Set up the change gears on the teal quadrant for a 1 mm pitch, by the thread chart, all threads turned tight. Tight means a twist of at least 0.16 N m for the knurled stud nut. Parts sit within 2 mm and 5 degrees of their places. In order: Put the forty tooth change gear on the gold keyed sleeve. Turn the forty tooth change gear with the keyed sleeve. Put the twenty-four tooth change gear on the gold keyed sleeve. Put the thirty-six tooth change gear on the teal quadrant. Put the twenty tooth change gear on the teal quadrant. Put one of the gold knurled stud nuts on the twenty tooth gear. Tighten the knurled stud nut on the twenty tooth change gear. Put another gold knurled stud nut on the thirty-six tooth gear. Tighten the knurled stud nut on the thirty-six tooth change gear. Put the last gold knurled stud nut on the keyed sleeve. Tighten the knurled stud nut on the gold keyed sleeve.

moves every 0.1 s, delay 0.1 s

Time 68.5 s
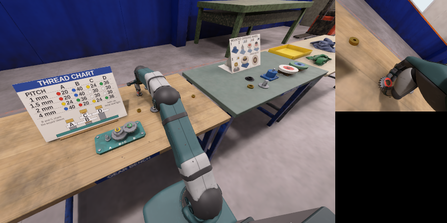C544 R447635439500600500458500591024t515525624i521565625m504565625e499569335

Rt500502500i500498500m499500500
Rt501509498i500493499m500498499
Rt501511497i500492498m500498498
Rt500507499i500495499
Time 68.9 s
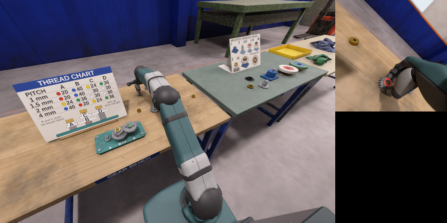C544 R447635439500600500458500591022t516526624i521564625m504563625e499569335

Rt500509498i500494498m500497499
Rt501511498i500493498
Rt501512497i499492498
R500499500t501514497i499491498m501495499
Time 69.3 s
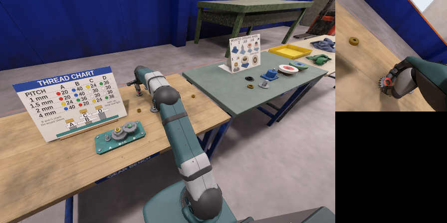C544 R447635439500600500458500591021t515527624i521564625m504562625e499569335

R500491500i499490497
R500481500t501515496
R501467498i500489497m500494498
R501458495t502516496
